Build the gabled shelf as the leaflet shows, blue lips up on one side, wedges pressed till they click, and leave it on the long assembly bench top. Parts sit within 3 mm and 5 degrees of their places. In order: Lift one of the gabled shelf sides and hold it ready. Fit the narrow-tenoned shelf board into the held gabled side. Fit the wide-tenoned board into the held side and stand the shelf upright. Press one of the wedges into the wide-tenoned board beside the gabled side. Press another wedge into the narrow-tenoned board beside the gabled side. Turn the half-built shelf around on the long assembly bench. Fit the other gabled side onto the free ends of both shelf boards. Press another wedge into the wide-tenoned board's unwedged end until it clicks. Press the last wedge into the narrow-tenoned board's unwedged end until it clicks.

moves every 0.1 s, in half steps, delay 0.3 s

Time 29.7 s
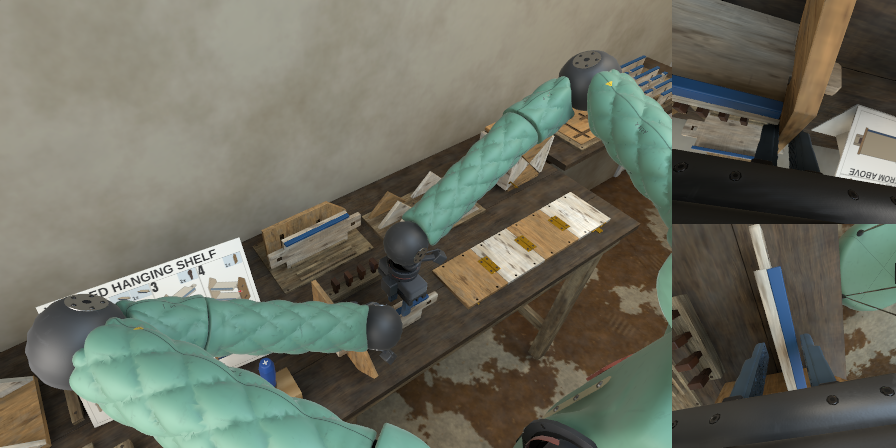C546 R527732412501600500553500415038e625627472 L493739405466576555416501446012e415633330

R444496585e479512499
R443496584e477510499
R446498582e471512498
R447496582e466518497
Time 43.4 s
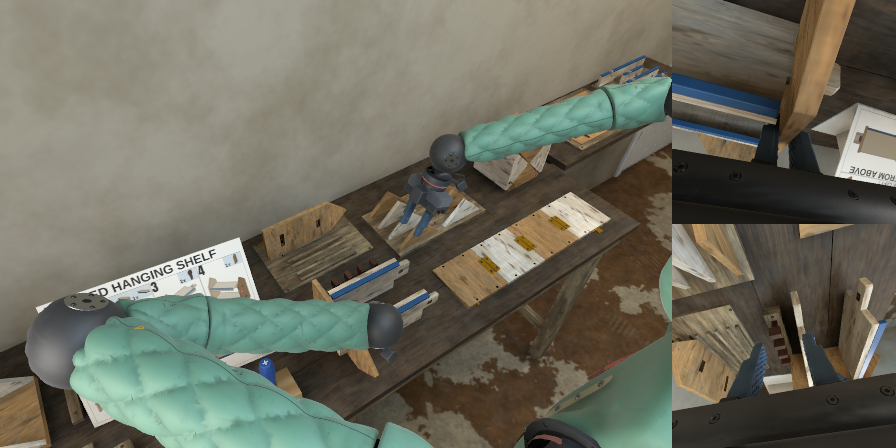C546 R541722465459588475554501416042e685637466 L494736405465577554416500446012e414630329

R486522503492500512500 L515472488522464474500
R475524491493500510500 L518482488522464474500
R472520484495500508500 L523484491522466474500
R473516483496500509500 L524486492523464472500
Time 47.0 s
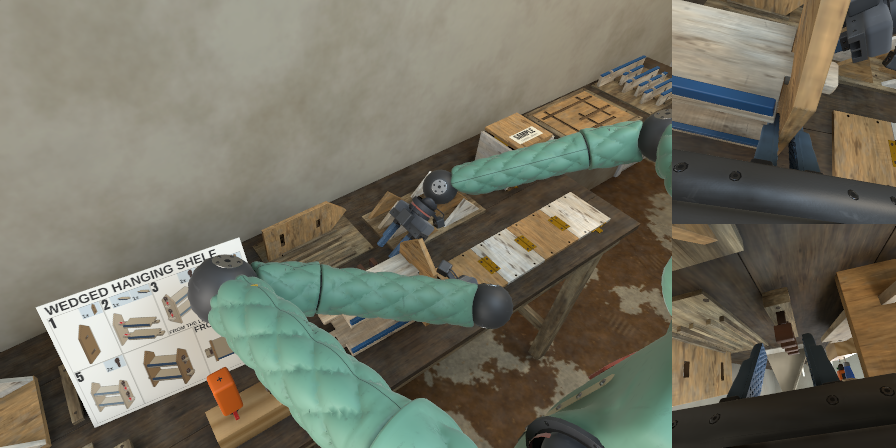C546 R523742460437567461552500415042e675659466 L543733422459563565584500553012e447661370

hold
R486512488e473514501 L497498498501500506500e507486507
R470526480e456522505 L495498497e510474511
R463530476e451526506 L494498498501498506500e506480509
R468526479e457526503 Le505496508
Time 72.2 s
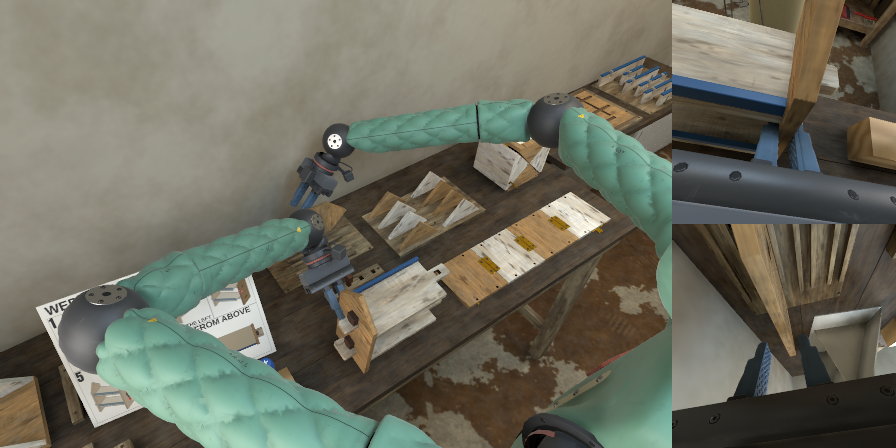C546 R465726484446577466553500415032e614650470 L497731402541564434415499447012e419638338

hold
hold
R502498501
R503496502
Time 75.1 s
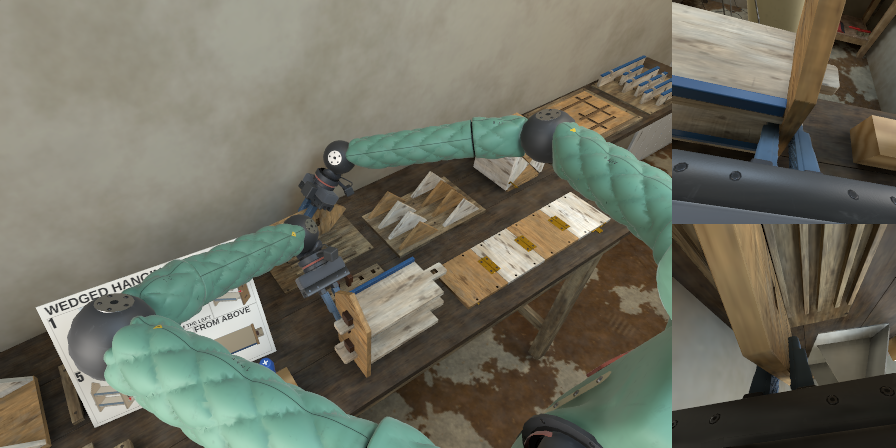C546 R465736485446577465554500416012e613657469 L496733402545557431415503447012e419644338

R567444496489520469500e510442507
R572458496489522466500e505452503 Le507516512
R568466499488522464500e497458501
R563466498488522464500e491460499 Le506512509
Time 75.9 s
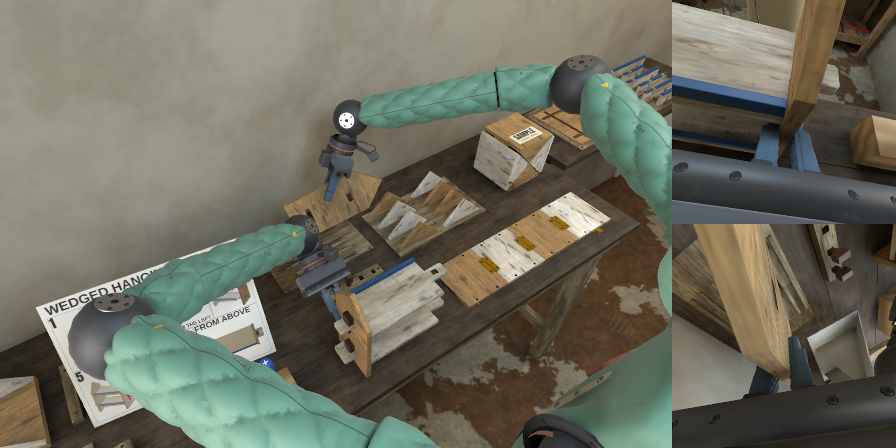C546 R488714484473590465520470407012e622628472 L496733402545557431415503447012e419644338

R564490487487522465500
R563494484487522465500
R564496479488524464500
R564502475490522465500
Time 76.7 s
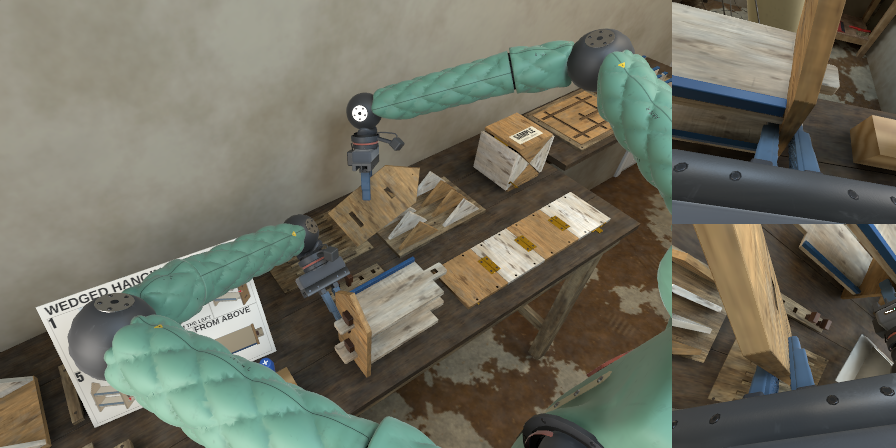C546 R515712477506588453468457416012e628617472 L496733402545557432415503447012e419644338

R566518462487522465500e513550506
R571520460487522465500e516544505
R575520458487524465500e523548505
R579518451489522466500e536552504
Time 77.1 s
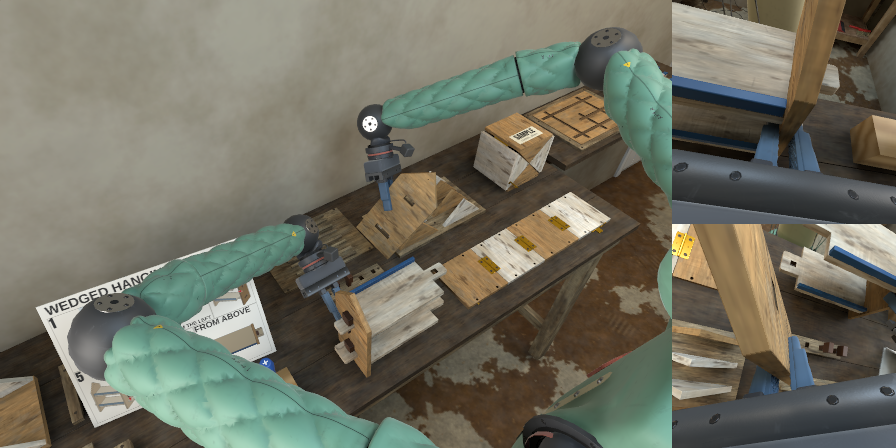C546 R530716469520579443443462427012e632619472 L496733402545557432415504447012e419644338

R585522446489522466500 Le506516509
R575526439490518472500 Le506512509
R565532430493512478500e531548501
R543544423496506488500e531572501 Le506514509
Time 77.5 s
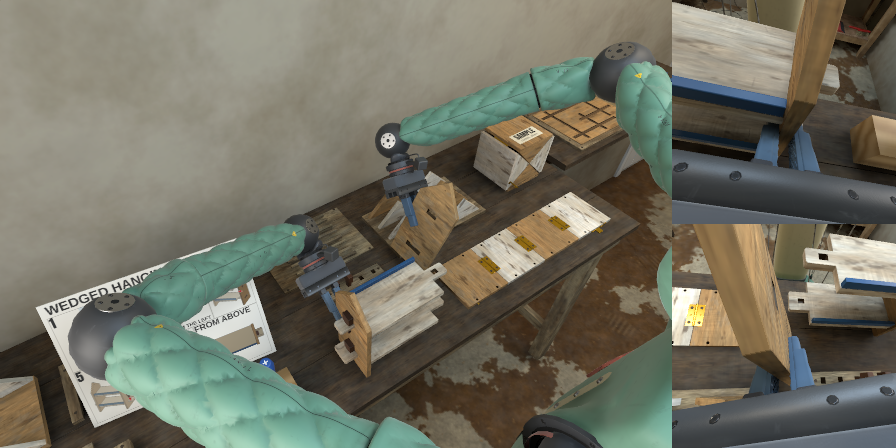C546 R545720461527569433425471440012e641625473 L496733402545557431415503447012e419644338

R524548423e507562500
R509540439e490534501
R502530456 L499498497502498494500
R500514474
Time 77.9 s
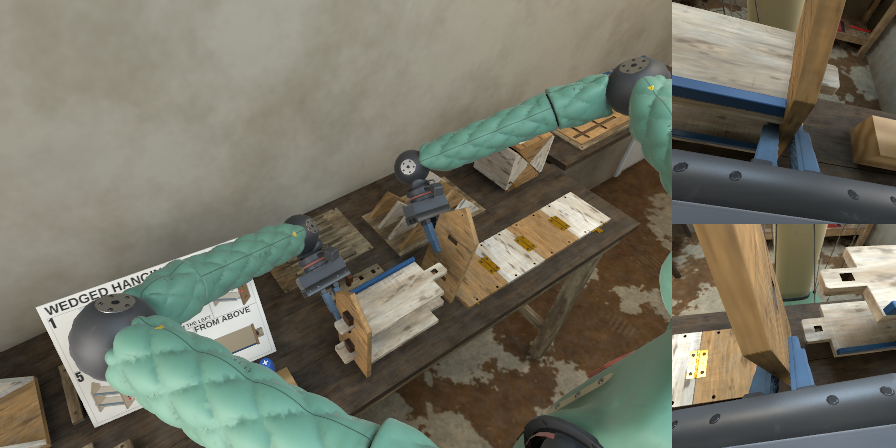C546 R557731444530562428418479447012e652635473 L496732402545558432415503447012e419643338

R499498490
L501496498
hold
hold
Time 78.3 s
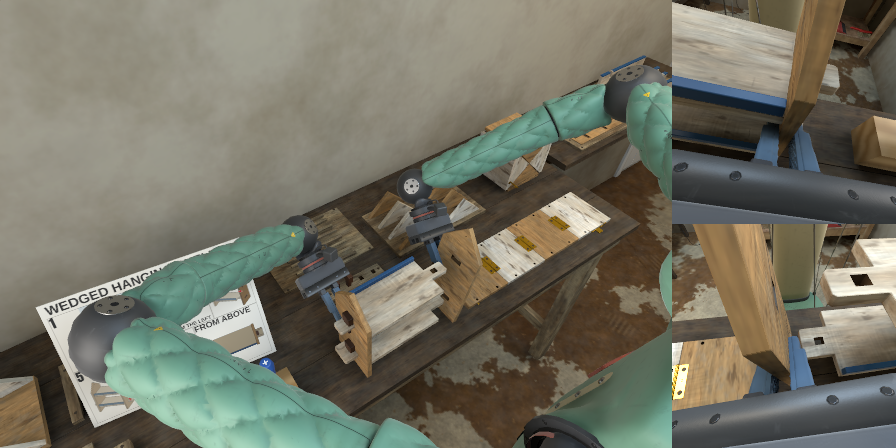C546 R558735438530562428418479447012e651637473 L496733402546557432416504446012e419644338

hold
R498496496
hold
hold
hold
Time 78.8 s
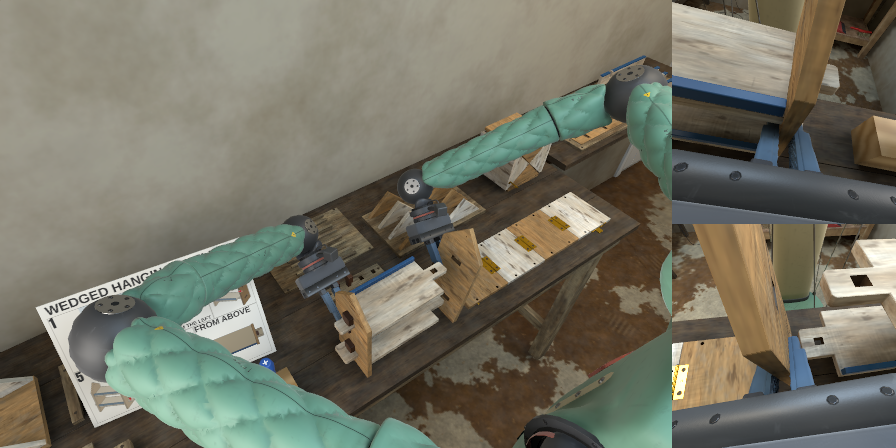C546 R558735438530562428418479447012e651637473 L496733402546557432416504446012e419644338

R499498497
R498500496497500501500
R493500496
R490500493
R491498492
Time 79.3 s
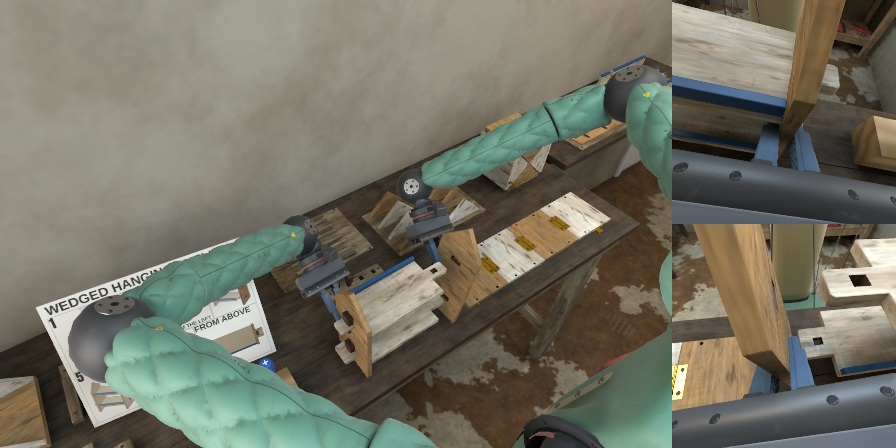C546 R557735438530562428418479447012e651637473 L496733402546557432416504446012e419644338

R494496491
R494494494
R496492495
R498490496501500498500
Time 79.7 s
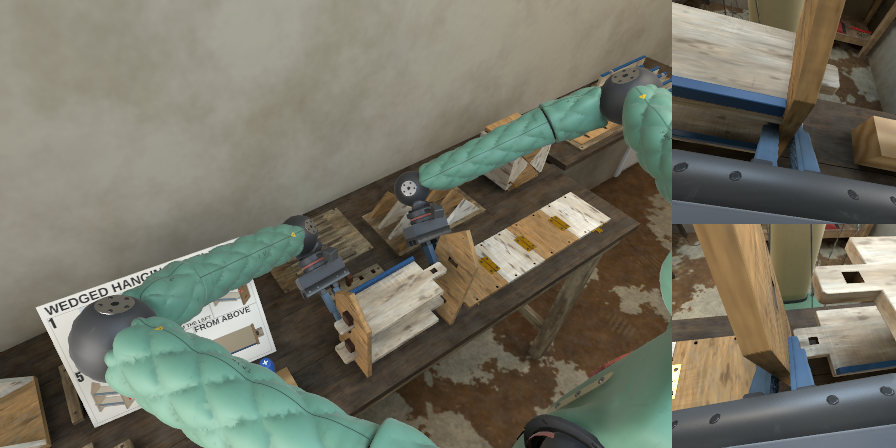C546 R555736437530562427418478448012e649639473 L496733402546557432416504446012e419644338

R496492495502500497500
R493494493504500493500
R493494493505500492500
R491492492507500490500
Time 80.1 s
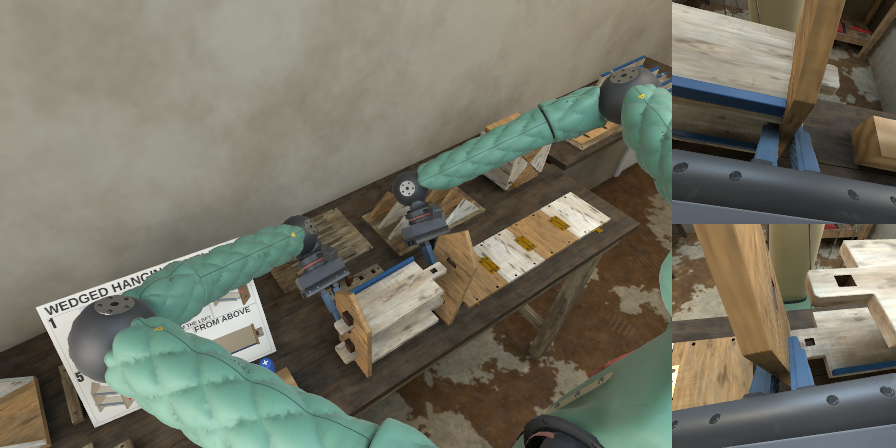C546 R555735436530562428418479447012e648638473 L496733402546557432416504446012e419644338

R491494492507500490500e458496502
R493494493507500490500e455494499 Le507506512
R494496494505500489500
R493496493507500490500
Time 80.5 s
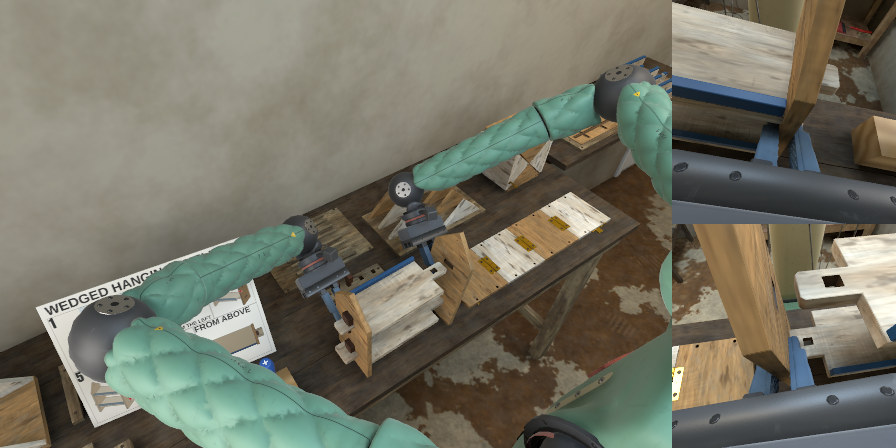C546 R553735435534563430417486447012e645637473 L496733402546557432416504446012e419644338

R493496493507500490500
R493496493505500492500
R493498493504500493500
R493498493503500495500
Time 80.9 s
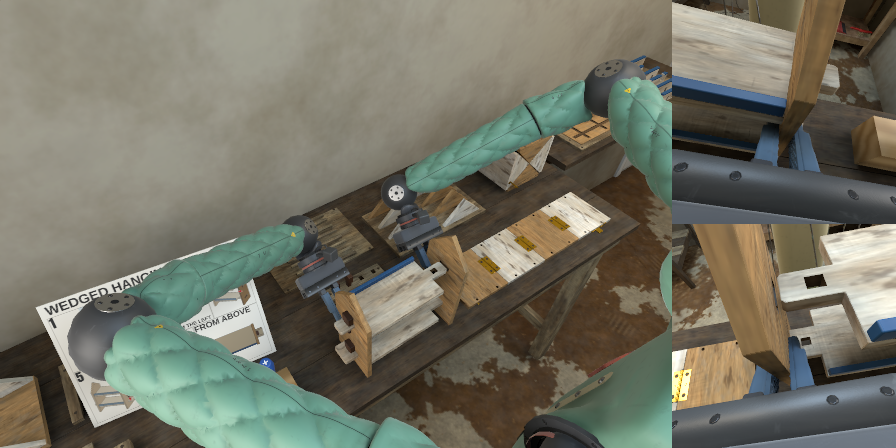C546 R551734434539564434416496446012e638633473 L496733402546557432416504446012e419644338

R493498493502500497500
R493500493
R491500492
R491498492
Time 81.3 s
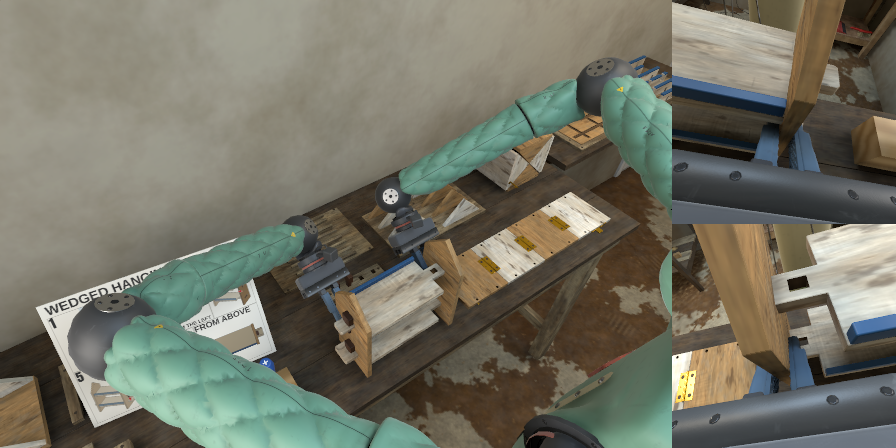C546 R549735433542564436416502446012e634633473 L496733402546557432416504446012e419644338

R491496492
R492498490
R492498490
R491498492
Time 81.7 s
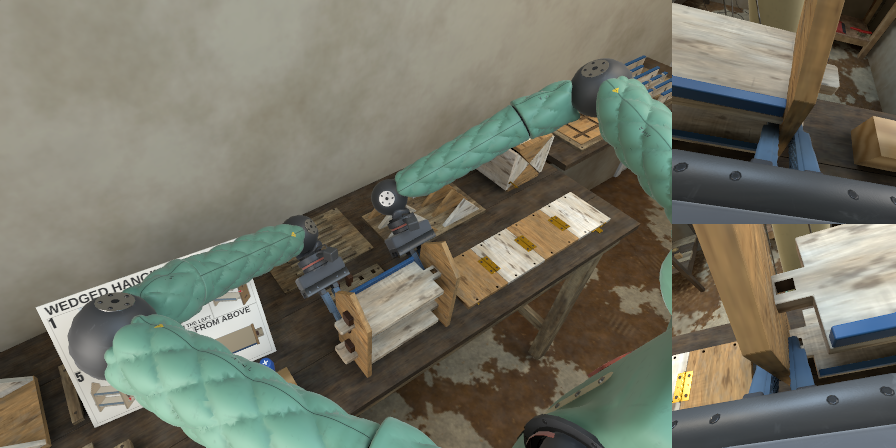C546 R548735432543564436416502446012e633633473 L496733402546557432416504446012e419643338

R491496492 L501496498502500497500
R491496492
R491496492e475508498
R491498492e475506498
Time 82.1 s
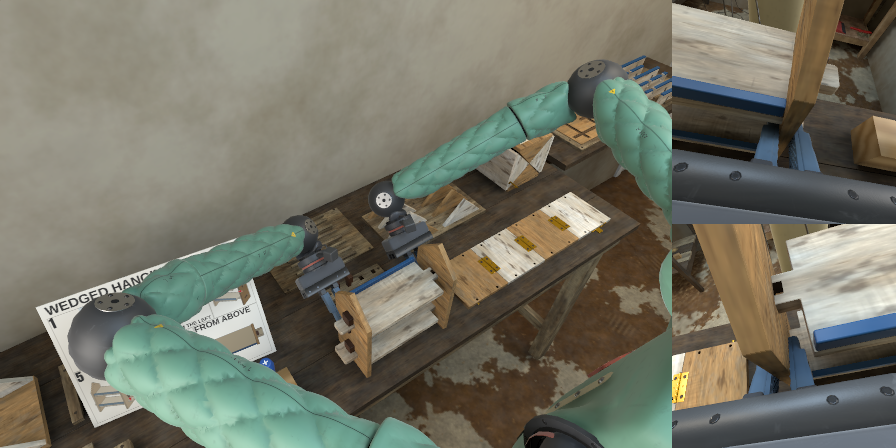C546 R545735430543564436416502446012e630634473 L496733402546557432416504446012e419643338

R491498492
R494498491
R493496493
R493496493
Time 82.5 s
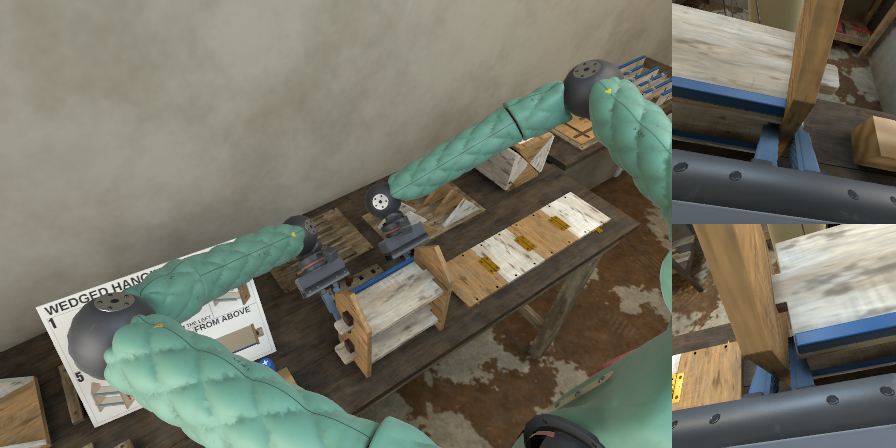C546 R543735429543564436416502446012e628633473 L496733402546557432416504446012e419643338

hold
hold
R501500496 L508496503501500498500
R502502497499502502500 L511498505500500500520
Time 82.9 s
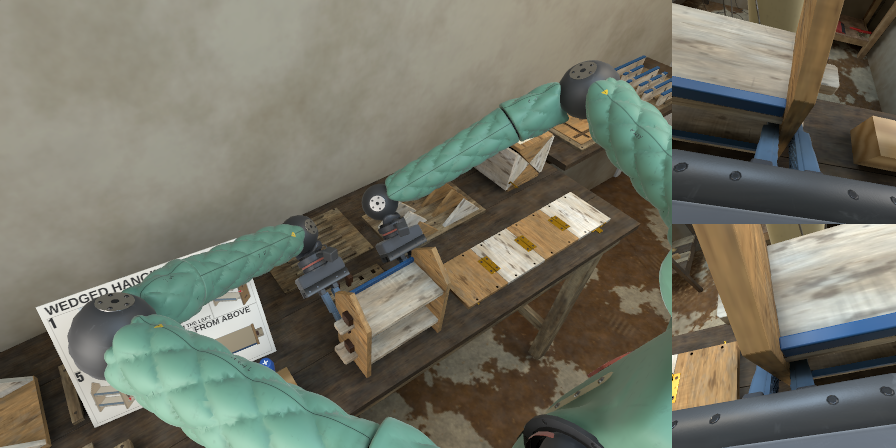C546 R542735428543564436416502446012e627634473 L496733402546557432416504446012e419643338

R504502498499502502500 L511498505500500500500
R504502498499502502520 L507496507
L493486514
R502500501 L481472528
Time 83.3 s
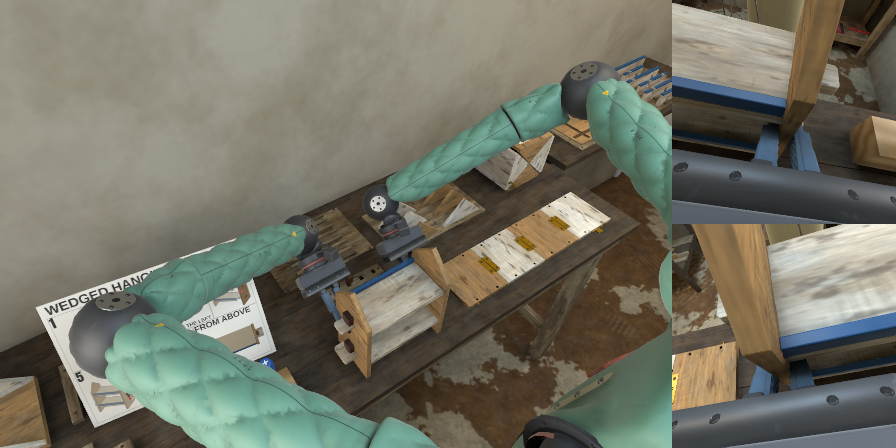C546 R542736428542564435415501447012e628635473 L497733402545557431416502447019e420643340

R491488513 L471458541506500502500e512482522
R480468530500500500500 L465448546512500508500
R474456543501496506500 L472440536522500514500
R474458550502492511500e482488498 L481442519527500517500
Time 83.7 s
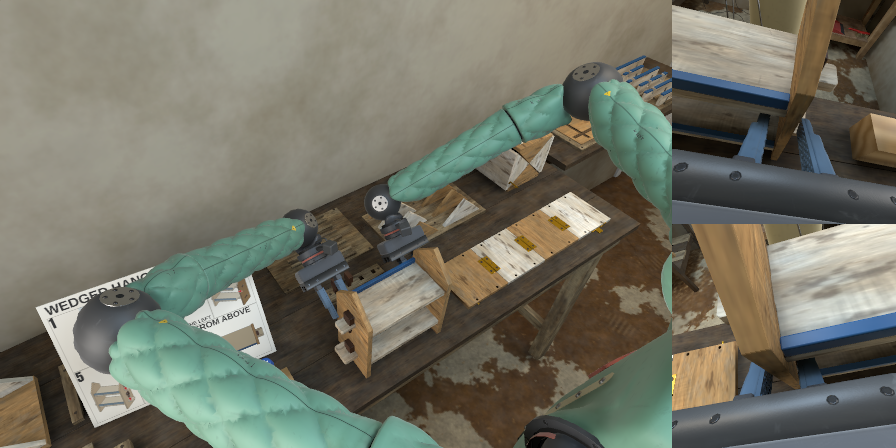C546 R542736429541564435415500447032e628635473 L494729407546557432416503446032e421641341

R479470546505486522500e491490499 L486442503528500519500
R484484540509478534500e502496501 L491442496530500520500e489442473
R487494535510476540500 L492440495530500520500
R488498533510474540503 L494438494527500517500
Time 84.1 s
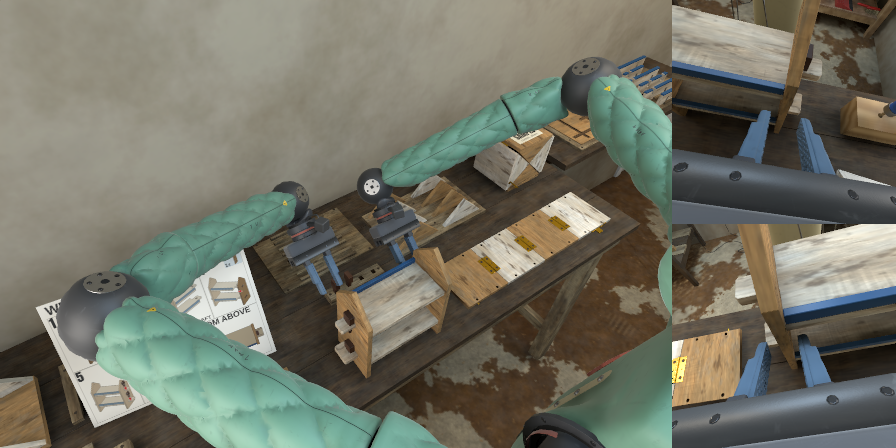C546 R536728439540567437418495444032e628630473 L488717414539572442415503447032e418629337

R491502532510474540500 L494446494522500514500
R489502531510476540508 L495456497517500511500
R486502529509476542500 L498474496
R484504525509474542500e526514500 L501490498
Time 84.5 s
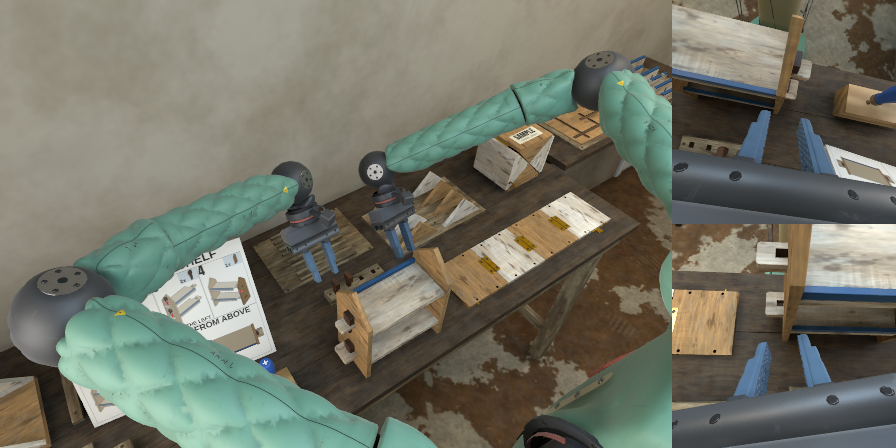C546 R533727447529581449434478428035e635630473 L487705413528587459415503448032e415616328

R481506521510474540500 Le506502513
R479506517510474540500
R476508511509476542500
R474510507510476540500
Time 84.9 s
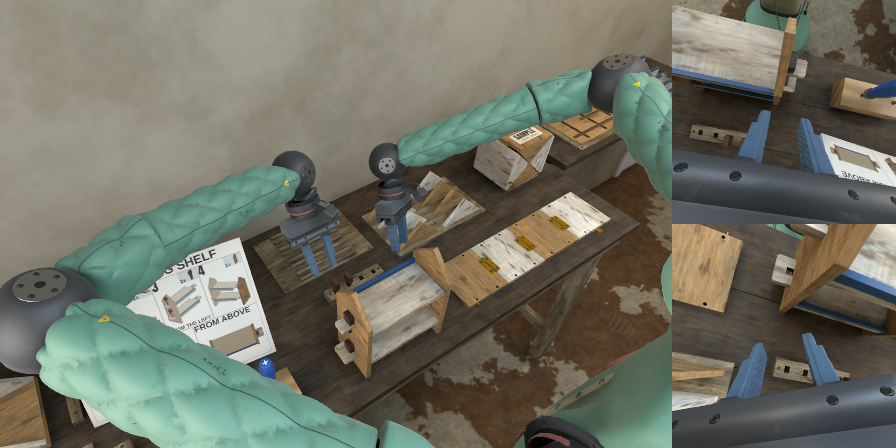C546 R530729453511590458458466416042e643631473 L486700413525590464415502448032e415614326

R474512500510476540500
R473512497509476542500
R474512493509474542500e519544496
R475510491512474541500e515542495
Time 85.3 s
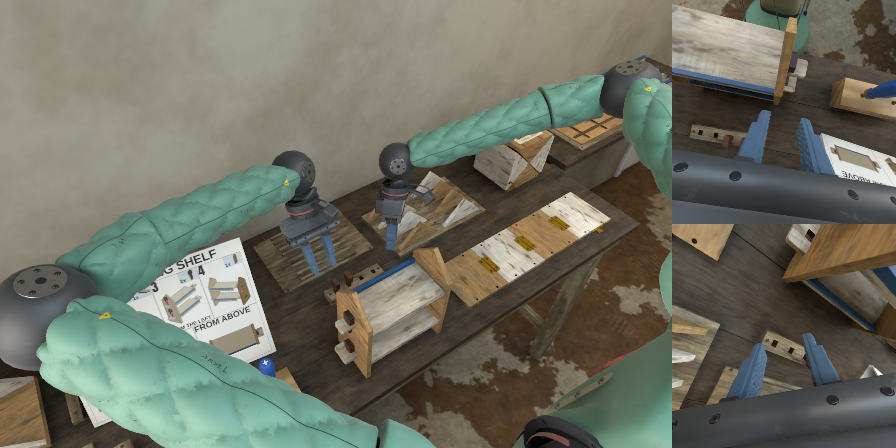C546 R525731456493593464482463409042e649635473 L486700413525590464415502448032e415613326

R475510491510476540500e518544495
R474514488509476542500
R473512487509476542500
R474512485509476542500
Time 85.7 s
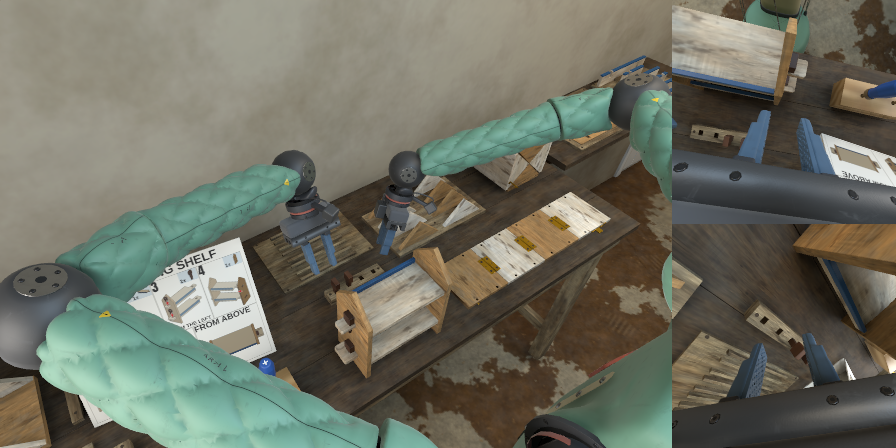C546 R519734455471590467511469406042e656643472 L486700413525590464415502448032e415613326

R470512483509474542500
R469514485510476540500
R469516485507480533500
R472518484505484525500e483558489
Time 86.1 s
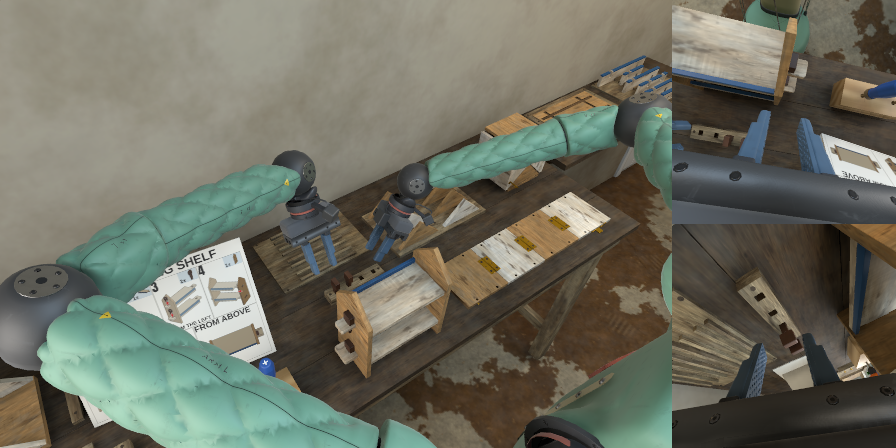C546 R513738452449578465539485409042e662657469 L486700413525590464415502448032e415613326

R482510488503492514500
R493500493501498506500
R501496496
hold
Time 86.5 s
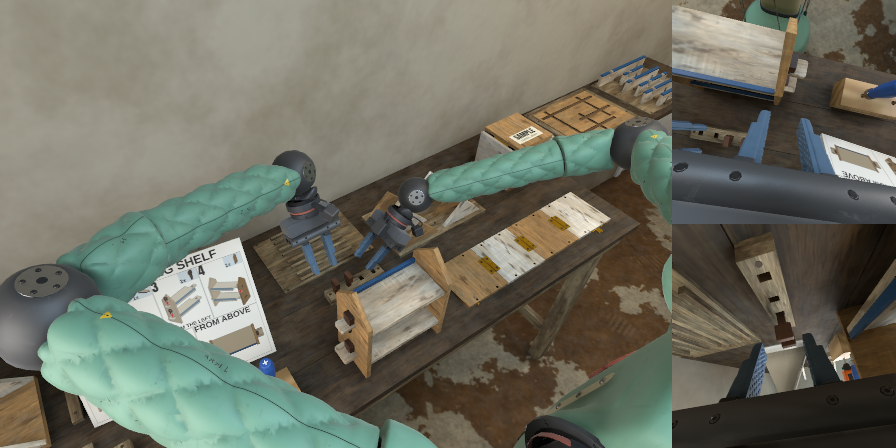C546 R507741450438568461553499415042e662666467 L486700413525590464415502448032e415613326

hold
hold
R483512489
R468528479
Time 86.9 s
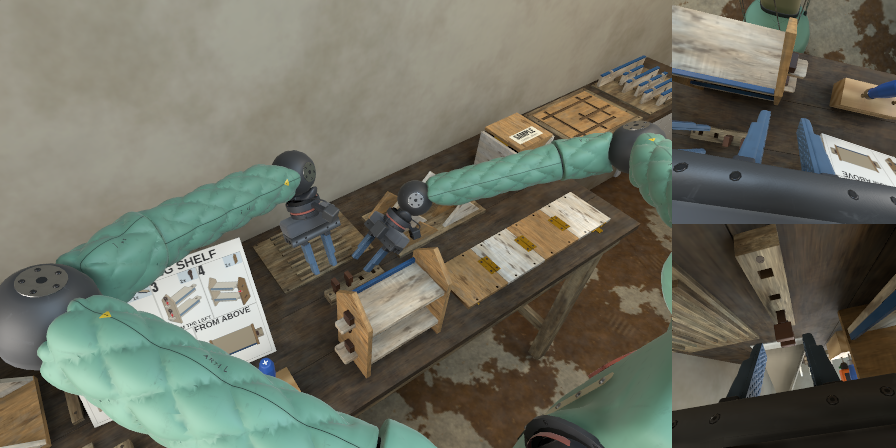C546 R506742449437567460554501416042e662668467 L486700413525590464415502448032e415613326

R464534474
R471528479498502499500e455522499
R483516486
hold
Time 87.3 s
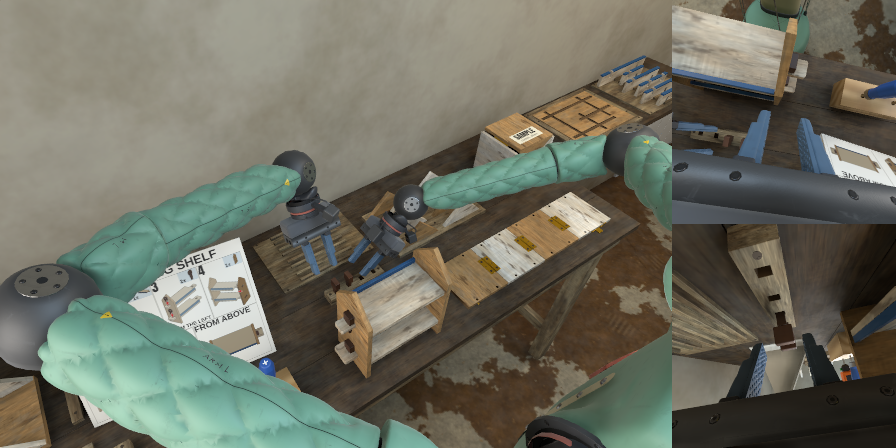C546 R502746447437567460554501416042e657671467 L486700413525590464415502448032e415613326

hold
R502496497501500498460
R499496497501500498460
R499498497500500500460
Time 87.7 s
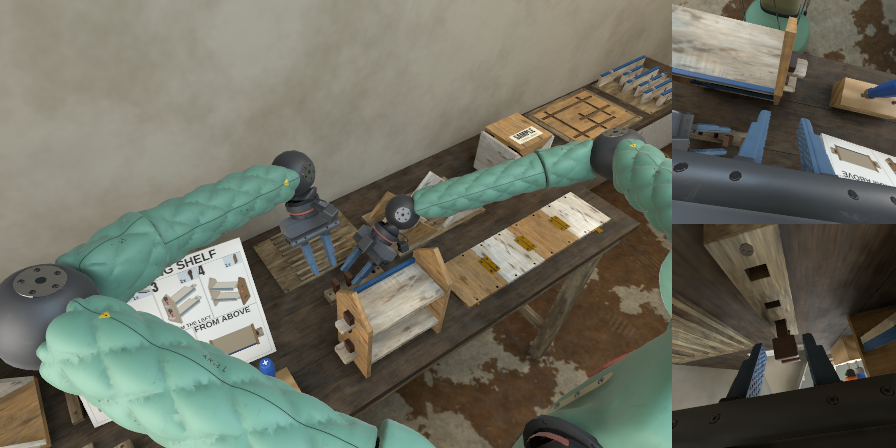C546 R499749445437567460553500415042e654672467 L486700413525590464415502448032e415613326

hold
hold
hold
hold
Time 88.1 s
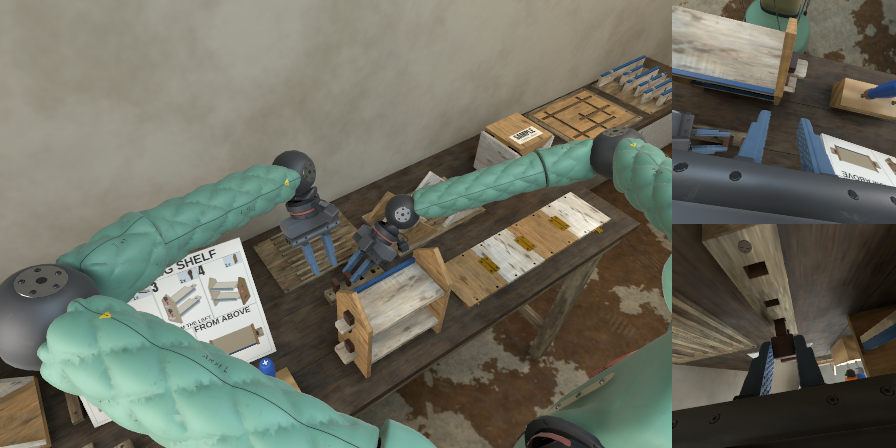C546 R498749445437567460553500415024e654671467 L486700413525590464415502448032e415613326

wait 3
R499496497
R499474497
R504450498
R530438498
R558440499497500501500e550474499
R584458500493500500500
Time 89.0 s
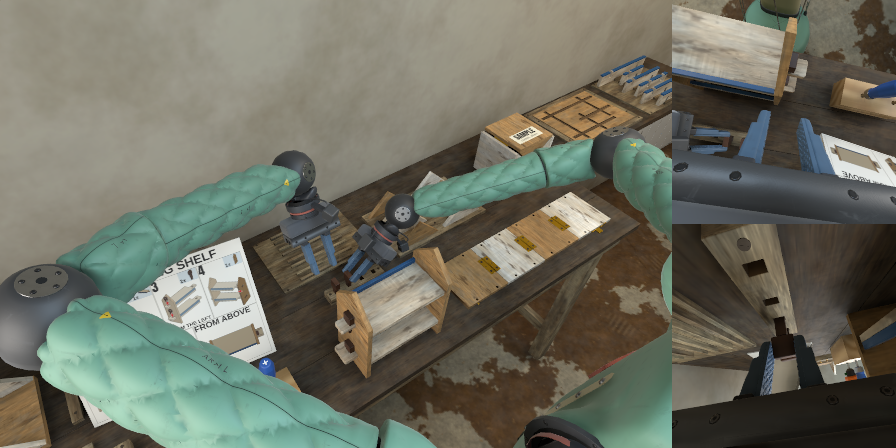C546 R498747445437567460553499415024e654671468 L486700413525590464415502448032e415613326

R602476502488500497500
R608486503485500497500
R607490501483498496500e587504473
R604492487483500496500e581500471
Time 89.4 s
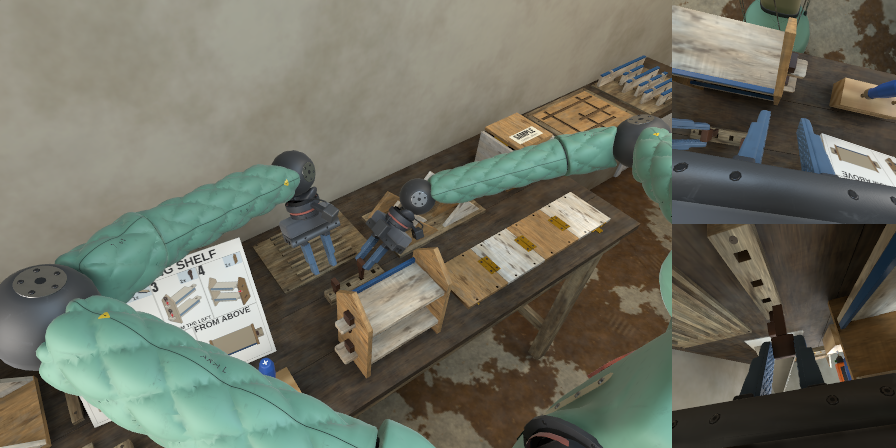C546 R513736445437566458553496415024e672664466 L486700413525590464415502448032e415613326

R596492470483500496500e575502470
R579498442487500498500e561502473
R555502423491498499500e538502482
R535504428494500498500
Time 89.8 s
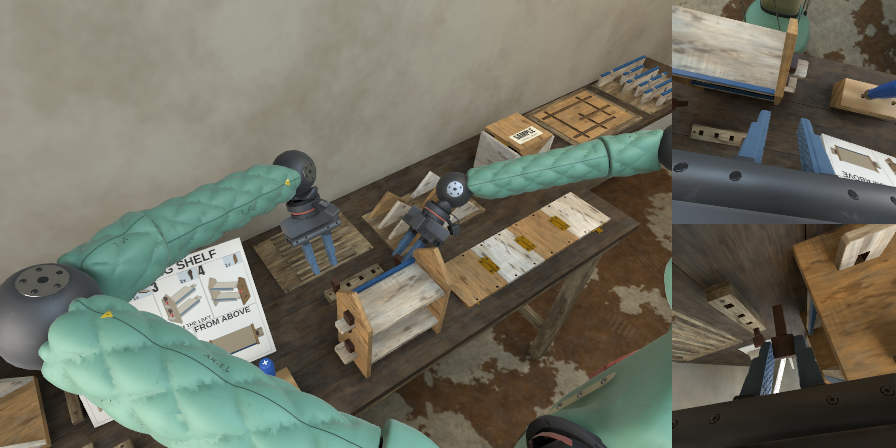C546 R533734445439562452552486416024e688663461 L486700413525590464415502448032e415613326

R520504444
R511502469
R503500488
R499498497
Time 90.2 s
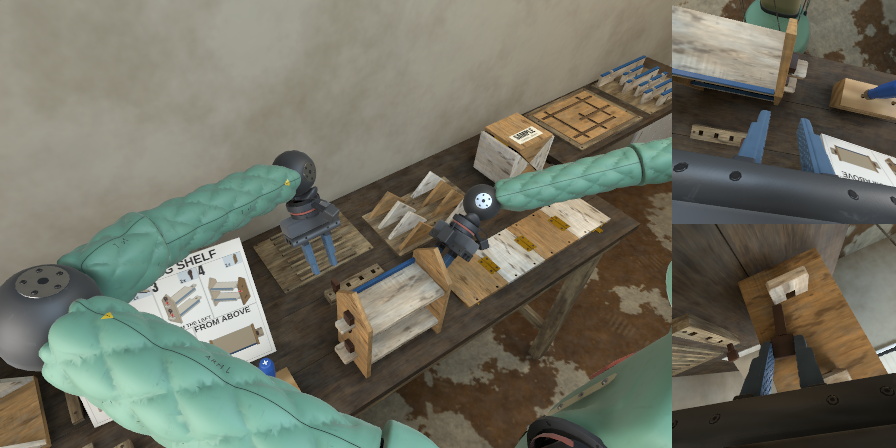C546 R547734432439559447552479417024e700662455 L486700413525590464415502448032e415613326

hold
R499496497500498500500
R496500495501496503500
R495504492502494504500
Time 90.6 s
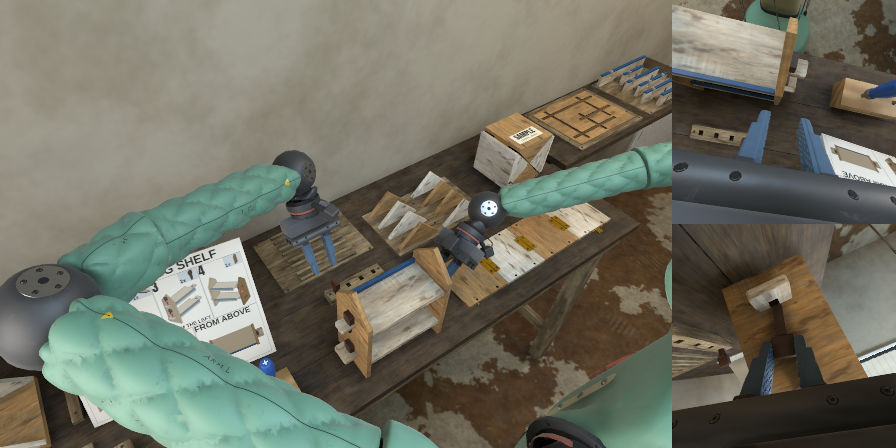C546 R548735428439559447552479417024e702663455 L486700413525590464415502448032e415613326

R496504495501494503500
R497504498
R498502499
R497500501
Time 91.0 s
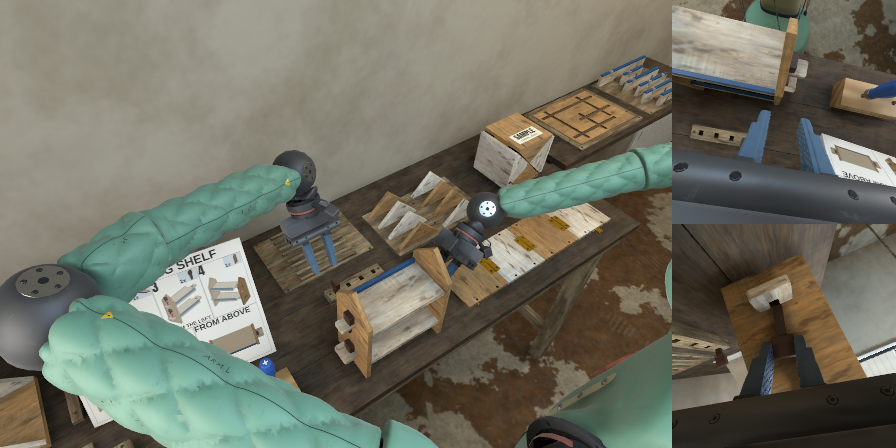C546 R548736427440558445555480419024e701664455 L486700413525590464415502448032e415613326

R498502499503500502500
R501504496508500503500
R502504494509502504500
R503502492510502507500
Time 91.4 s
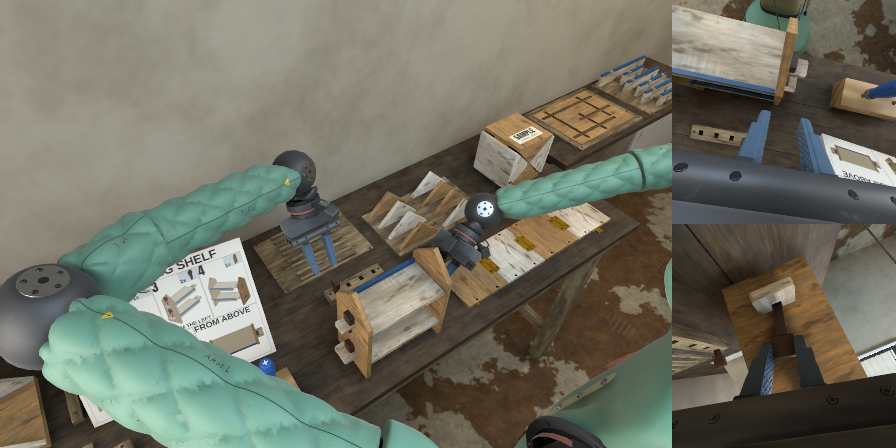C546 R547737428440558444556480420024e700665455 L486700413525590464415502448032e415613326

R504504491512500508500
R504504491513500506500e494500501
R504504491513500506500e494500501
R501504491513498506500e499502502
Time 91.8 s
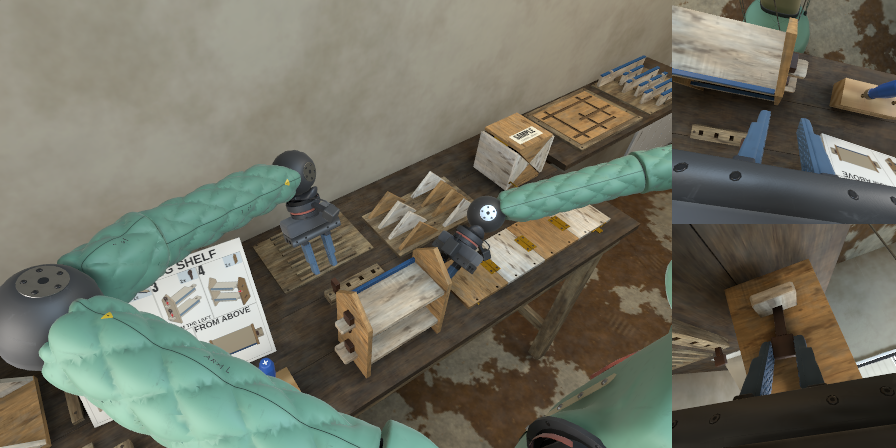C546 R548738427438559449556488418024e702665454 L486700413525590464415502448032e415613326

R503508492509500504500e494506501
R502508494506500502500e493506503
R501508496504500501500
R499508497
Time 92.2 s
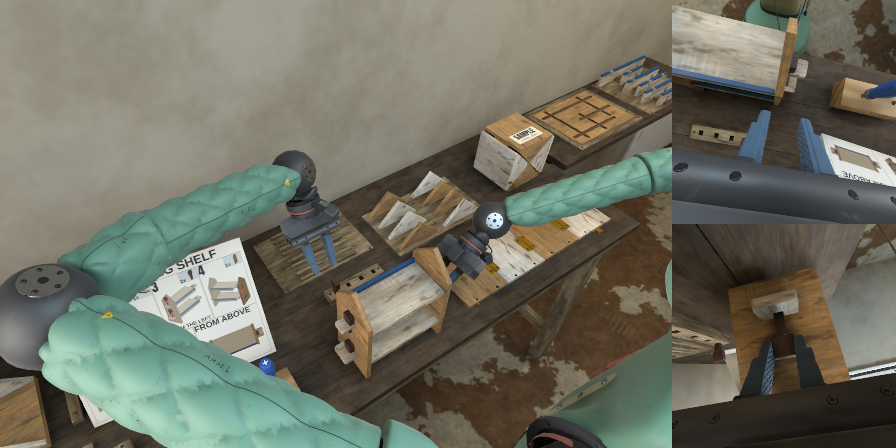C546 R548740426435561454557499418024e704664453 L486700413525590464415502448032e415613326

R499508497502500497500
R499508497
R498508496502500497500
R499508494
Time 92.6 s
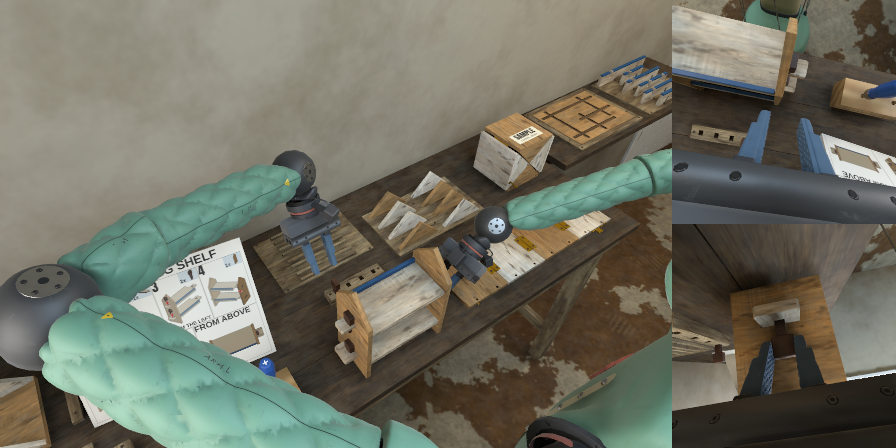C546 R549742426435562456557501418024e703664453 L486700413525590464415502448032e415613326

R499508497501500498500
R499508497502500497500
R499508497
R499508497
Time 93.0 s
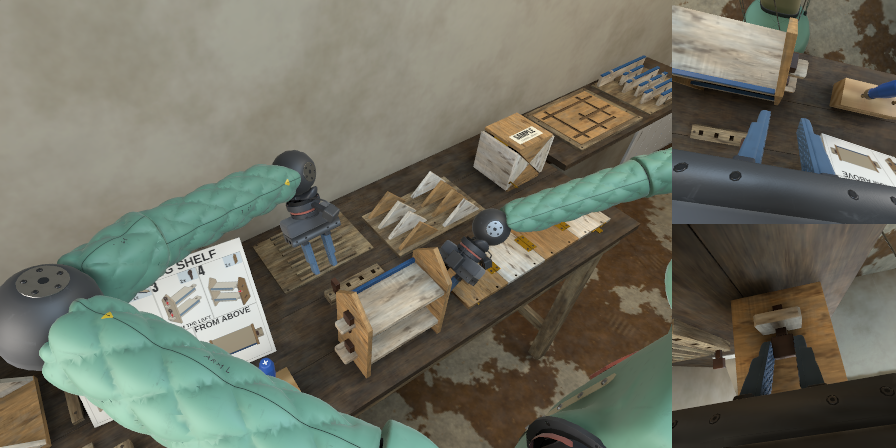C546 R548744426436563457557501418024e702665454 L486700413525590464415502448032e415613326

R501512498
R501514498
R499518497
R499522497
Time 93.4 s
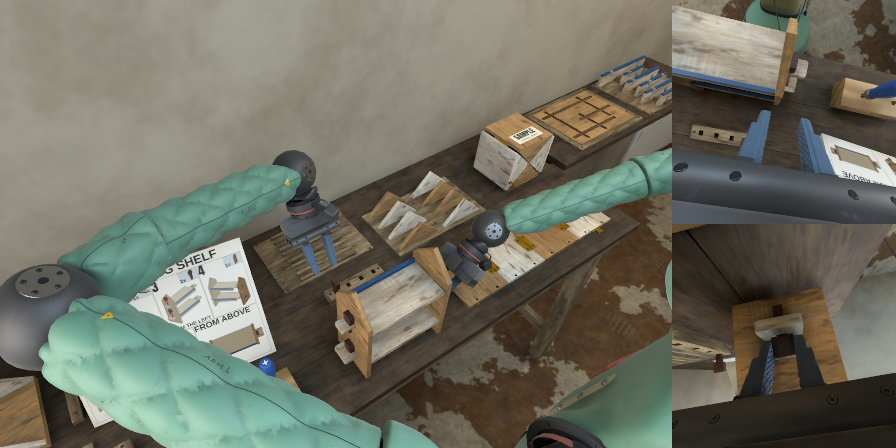C546 R548746426436564457556501417024e702665454 L486700413525590464415502448032e415613326

hold
hold
R501498498503500499500 L499498497
hold
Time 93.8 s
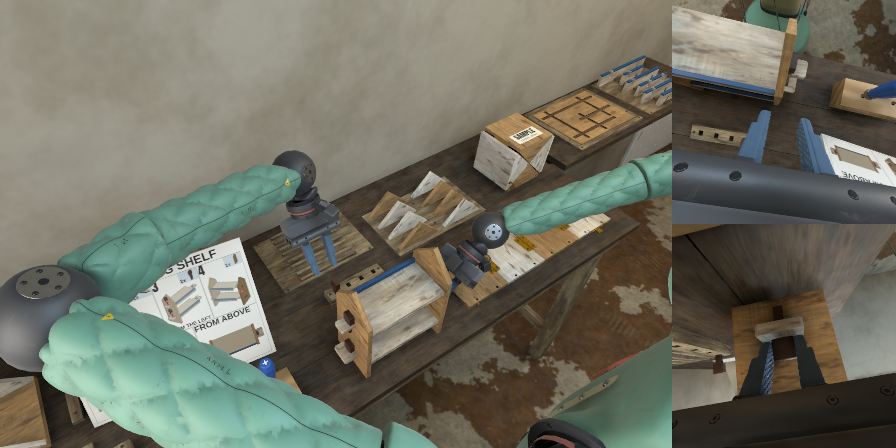C546 R548747425436563457556501417025e701666454 L486700413525590464415502448032e415613327

hold
hold
hold
hold
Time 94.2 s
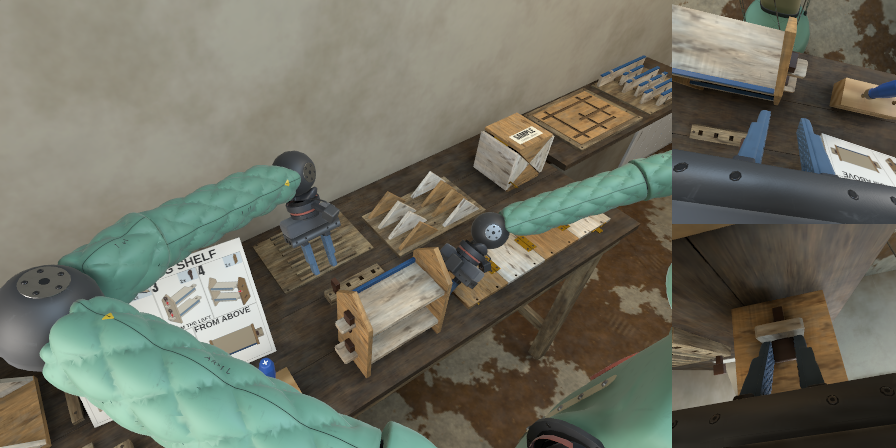C546 R548747426436564457556500417024e701666454 L486701413525590464415502448032e415613326

R501494498501500498500
R501490498
R499488497500500500500
hold
